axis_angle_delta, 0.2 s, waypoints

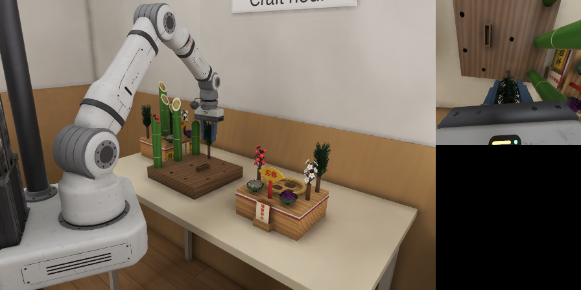R 511 385 137, -1 -1 -100, -58 82 -1, 35. Base. Camera 69 -748 507, 37 87 -31, 92 -39 1

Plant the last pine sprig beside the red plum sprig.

position: 0.0 0.0 0.0; rotation: 0.93 0.34 0.14 0.2; gripper: 3.3
base: 0.0 0.0 0.0
